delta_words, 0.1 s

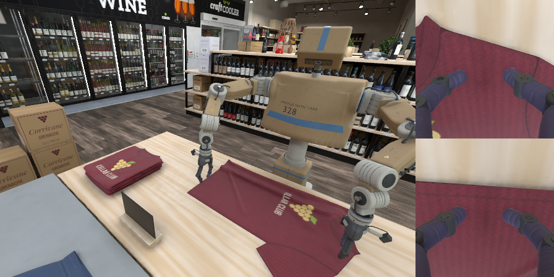R 4 624 819, 0 100 0, 62 0 79, 39, tips 0 -28 146, 0 27 147. L 486 623 439, 0 100 0, -62 0 -78, 38, tips 0 28 146, 0 -27 147. Base. Camera 1469, 1 44 90, 100 -3 0

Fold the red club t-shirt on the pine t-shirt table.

R right 2 down 17 away 3 tipaway 0 open 1t500500500i500501500 L right 4 down 17 close 1t500501500i500499500 B500500500
